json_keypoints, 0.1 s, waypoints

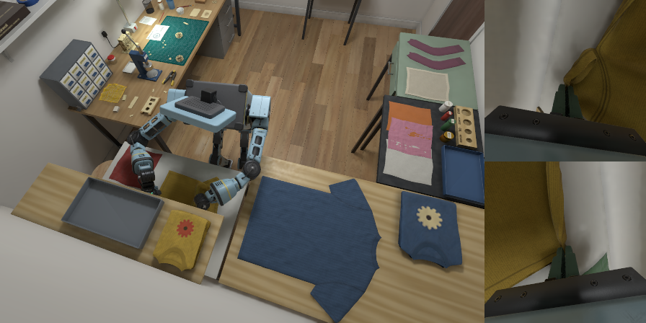R 674 -311 44, 64 -2 -77, 76 -15 63, 4. L 785 0 65, 72 -15 -68, -68 3 -73, 4. Base. Camera 948 386 1382, -43 -15 -89, -18 98 -7
{"right": {"points": [597.5, -308.3, 136.9, 664.9, -308.8, 37.0, 683.0, -312.3, 52.0]}, "left": {"points": [699.4, 18.4, 146.4, 777.4, 0.5, 56.3, 793.5, -0.1, 73.4]}, "base": [0.0, 0.0, 0.000]}

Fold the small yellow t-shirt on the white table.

{"right": {"points": [611.1, -310.6, 129.9, 678.2, -310.8, 29.8, 694.8, -313.8, 43.2]}, "left": {"points": [729.9, 15.6, 124.1, 809.6, -1.8, 35.5, 823.2, -2.4, 50.2]}}
